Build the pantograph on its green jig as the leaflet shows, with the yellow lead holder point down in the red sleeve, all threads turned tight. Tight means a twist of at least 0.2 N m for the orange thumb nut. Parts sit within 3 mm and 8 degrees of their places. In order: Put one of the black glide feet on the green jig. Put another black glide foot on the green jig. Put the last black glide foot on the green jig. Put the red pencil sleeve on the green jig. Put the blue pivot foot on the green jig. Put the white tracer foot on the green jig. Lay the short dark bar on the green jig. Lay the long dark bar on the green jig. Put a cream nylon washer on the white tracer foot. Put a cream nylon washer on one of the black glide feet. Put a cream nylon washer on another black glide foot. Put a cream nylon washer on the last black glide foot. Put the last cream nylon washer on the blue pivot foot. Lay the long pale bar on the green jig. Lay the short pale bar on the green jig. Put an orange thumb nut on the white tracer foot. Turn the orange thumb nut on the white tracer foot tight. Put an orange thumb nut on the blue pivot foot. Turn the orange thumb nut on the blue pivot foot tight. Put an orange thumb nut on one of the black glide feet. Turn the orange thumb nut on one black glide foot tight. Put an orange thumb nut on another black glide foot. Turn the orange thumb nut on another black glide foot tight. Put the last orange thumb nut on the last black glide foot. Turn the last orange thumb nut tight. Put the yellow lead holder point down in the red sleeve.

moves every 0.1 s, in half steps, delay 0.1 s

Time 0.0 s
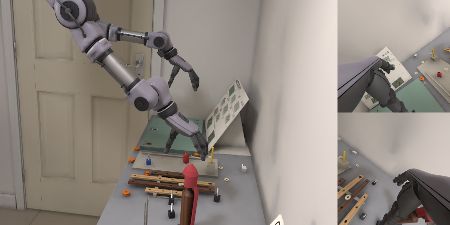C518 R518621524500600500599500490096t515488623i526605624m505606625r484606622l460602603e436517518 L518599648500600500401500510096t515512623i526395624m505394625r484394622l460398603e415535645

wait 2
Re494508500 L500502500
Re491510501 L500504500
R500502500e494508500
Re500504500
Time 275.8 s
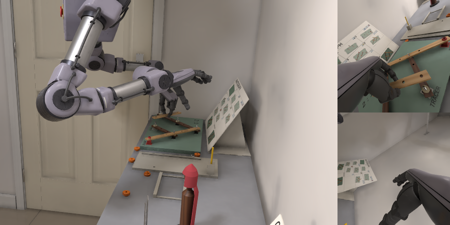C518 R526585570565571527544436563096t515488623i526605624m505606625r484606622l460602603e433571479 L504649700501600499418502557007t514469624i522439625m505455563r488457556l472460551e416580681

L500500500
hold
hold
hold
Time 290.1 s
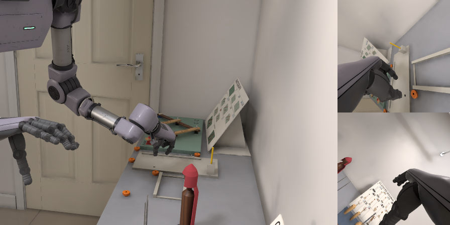C518 R444585422566571474575436514096t515488623i526605624m505606625r484606622l460602603e314571422 L500643572484591539414507449026t515480627i523425629m505455591r489460566l473462559e411587570

Lt500521496i501486497m500451515
Li501489497
Li501489497m500492499
hold
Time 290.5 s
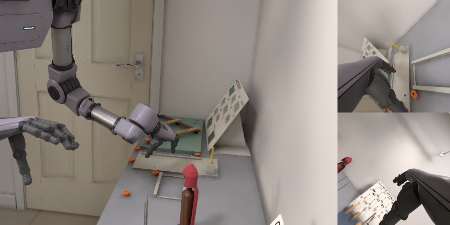C518 R444585422566571474575436514096t515488623i526605624m505606625r484606622l460602603e314571422 L500643572484591539414507449096t515512623i525402627m505396626r489460566l473462559e411587570

L499500502t500495502i500497499m500500499
L498500506494488498500t500491501i500503500m500504500
L496498509487470495500t500489501i499508500m500507500
L495500513479450487500t500488500i499509500m500510500
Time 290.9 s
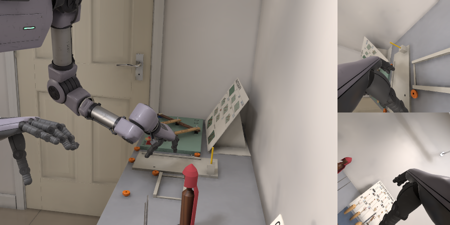C518 R444585422566571474575436514096t515488623i526605624m505606625r484606622l460602603e314571422 L499643573483591538416507446096t515509624i526398625m505395625r489460566l473462559e412586571

L491508516475434481500i499510500m500511500
L485518520475426477500t500495499i499510500m500511500
L485526520476426473500t500498498i499511500m500511500
L484536517483432474500t500495500i499511500m500511500
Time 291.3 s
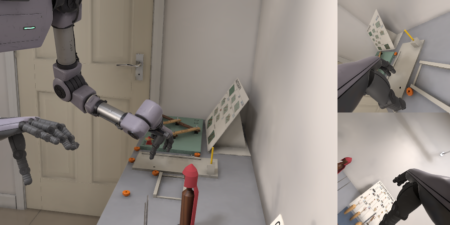C518 R445585422566571474575436514096t515488623i526605624m505606625r484606622l460602603e314571422 L498645575485598514448504414073t515496625i524410625m505408625r489460566l473462559e416585575

L487546512488444476500t500492500i499511500m500511500
L491552505493462484500t500490500i499511500m500511500
L497550503497482492500t500489500i499507500m500511500
L500534500t500489500i500505500m500505500
